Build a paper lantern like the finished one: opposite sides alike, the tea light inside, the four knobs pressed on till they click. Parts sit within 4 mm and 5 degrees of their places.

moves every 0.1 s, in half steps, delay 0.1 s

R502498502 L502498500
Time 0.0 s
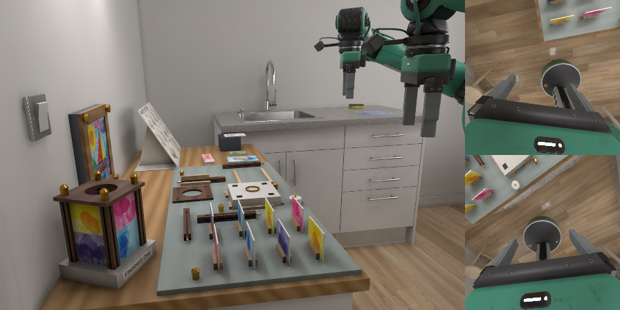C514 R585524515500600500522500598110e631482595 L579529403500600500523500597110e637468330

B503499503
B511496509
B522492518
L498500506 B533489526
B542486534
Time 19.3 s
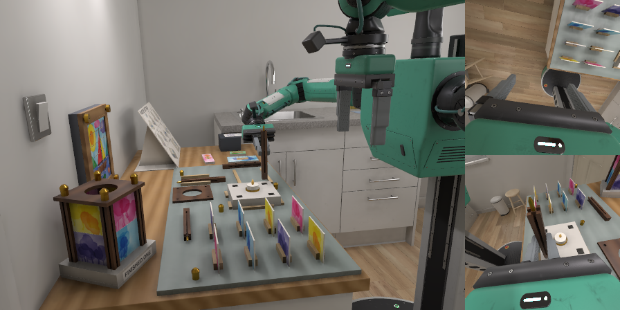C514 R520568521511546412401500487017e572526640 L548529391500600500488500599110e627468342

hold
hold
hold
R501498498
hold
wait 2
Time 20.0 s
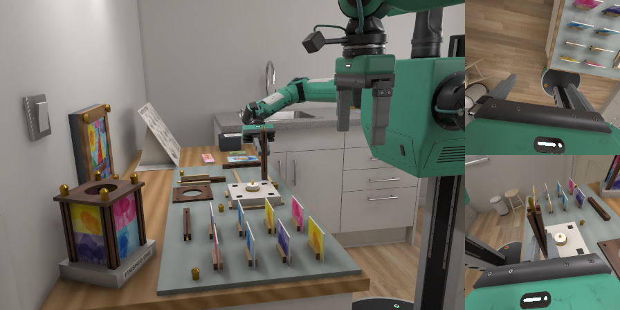C514 R520568521511546412401500487017e572526640 L548529391500600500488500599110e627468342

R503502497500498500506
R504508495
R502510496502498501500
R501512498
R502512501
R502514501
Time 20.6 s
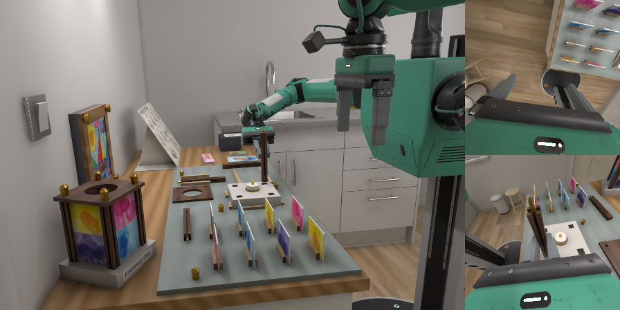C514 R520570520512547413401500486017e570527640 L548529391500600500488500599110e627468342

R502518501
R503522499
R503524499
R502524501
R502516501
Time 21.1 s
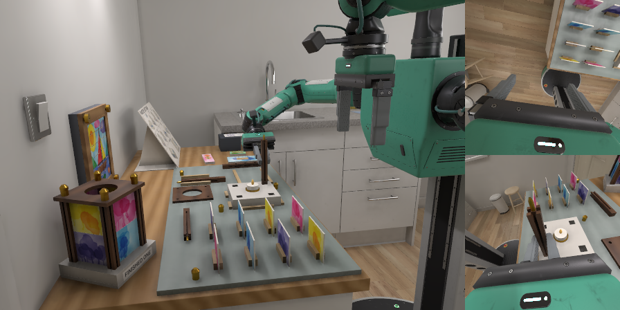C514 R520576520512547412401500486017e570528639 L548529391500600500488500599110e627468342

hold
hold
R503500499500500500514
hold
R502500501
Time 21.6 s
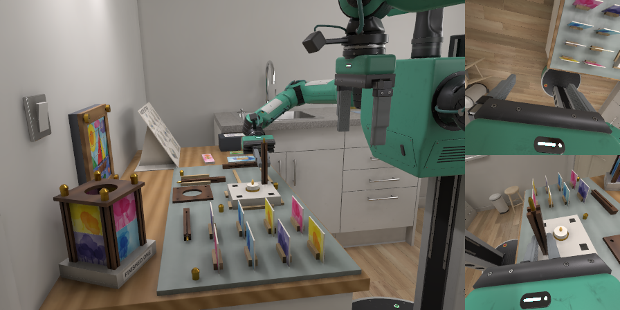C514 R520578521512546412401500486028e570529639 L548529391500600500488500599110e627468342

hold
R500494509
R499486522
R498464525
R499438517
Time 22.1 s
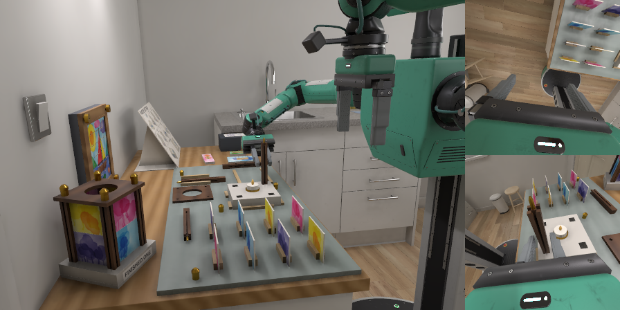C514 R520577523512546412401500486032e571529640 L548529391500600500488500599110e627468342

R501414507e512472508
R502398501
R498392495502500501500
R494398489506500501500
R482424472514500502500
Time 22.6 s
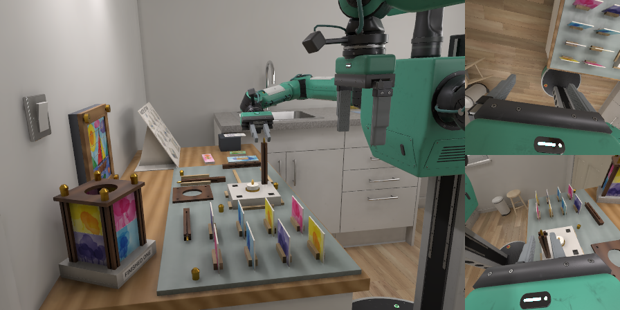C514 R519555525512547413401499486032e575522642 L548529391500600500488500599110e627468342

R463466451525500502500
R451506434533500504500
R448534426535500505500e395458427
R448548426537500506500
R448550431539500506500
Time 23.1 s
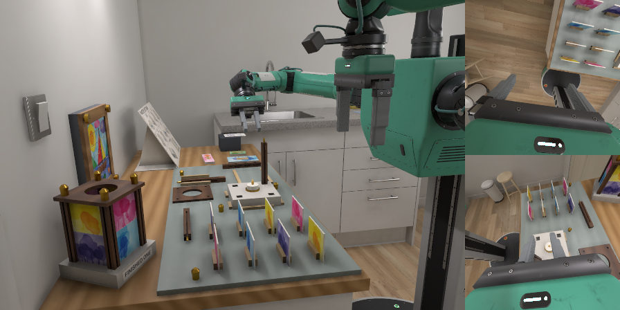C514 R509548511511567426401500486032e554513629 L548529391500600500488500599110e627468342

R448550431539500506500
R446550430539502506500
R446550430539502506500
R447550432539500506500
R447548432538500508500
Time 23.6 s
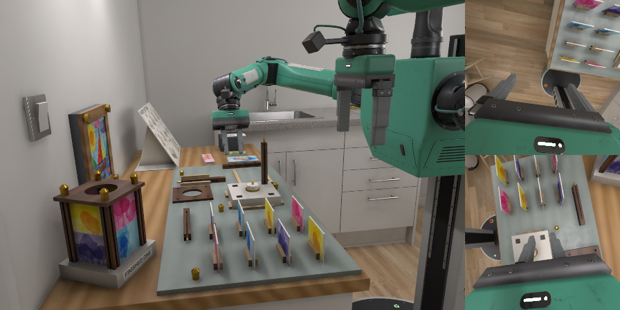C514 R494562492507589455401501486032e530503600 L548529391500600500488500599110e627468342

R445548432536500507500
R447546432537500506500
R447546432539500506500
R447546432539500506500
R446546434537500506500
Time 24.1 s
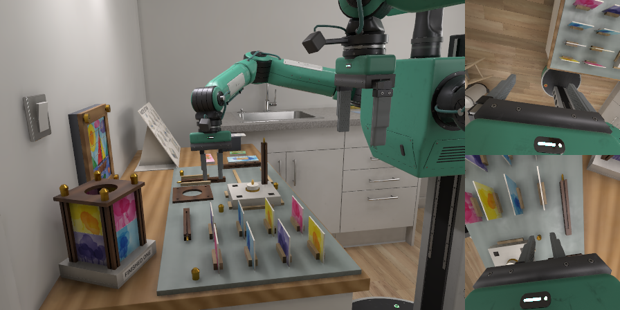C514 R479575473502599489401501486032e518500561 L548529391500600500488500599110e627468342

R447544437537500506500
R451544439534500507500
R463536451528500506500
R477528468518500504500
R489518486510500502500
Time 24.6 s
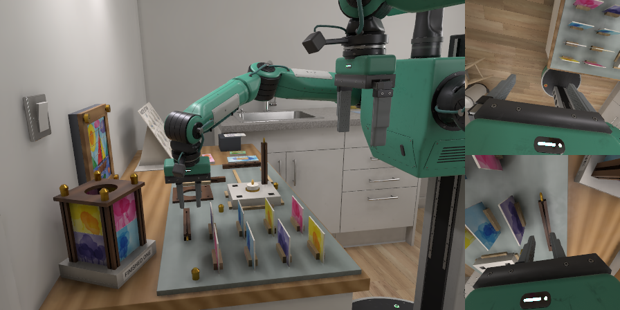C514 R465587456498598521401501487032e520512518 L548530391500600500488500599110e627468342

hold
hold
hold
hold
hold
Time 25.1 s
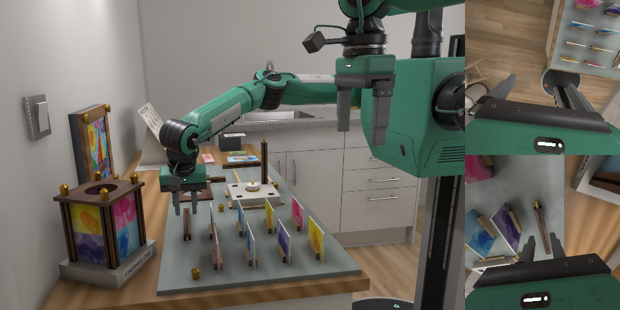C514 R463589454497597526401500487032e523516510 L548529391500600500488500599110e627468342

hold
R502498505
hold
hold
hold
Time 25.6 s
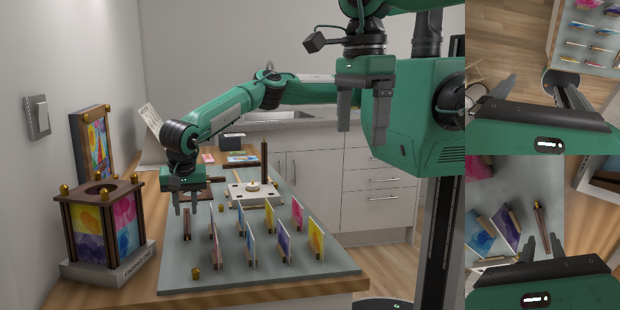C514 R463589454497597526401500487032e523516511 L548529391500600500488499599110e627468342

R502512516500498500500
R499526528
R495542535499498502500
R497548536
R499542526498498499500
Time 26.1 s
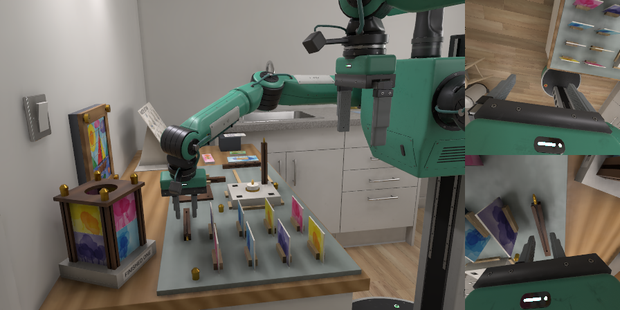C514 R462595458496597526401500486032e521517515 L548529391500600500488500599110e627468342

R501528512
R503512503
hold
hold
R501498503499500502469
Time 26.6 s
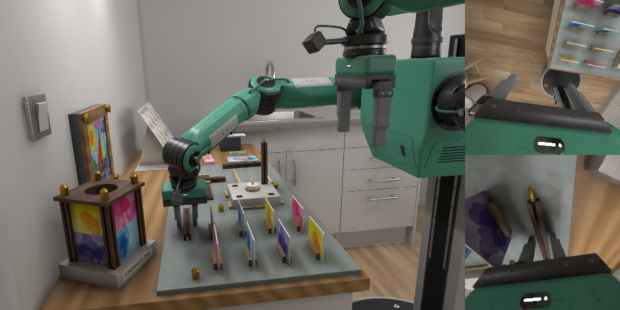C514 R462602461496597525401500485032e520521518 L548529391500600501488499599110e627468342

hold
hold
hold
hold
hold
R504480502
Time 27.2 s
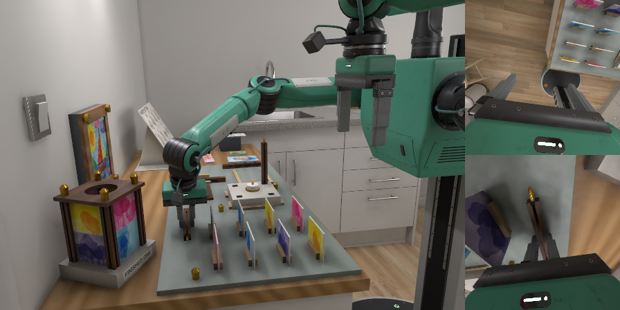C514 R462602461496597525401500485017e520520518 L548529391500600500488500599110e627468342

R503462503496500498500
R507458510487500499500
R513462519477500497500
R523464541466500493500
R534464557453500492500e483466661
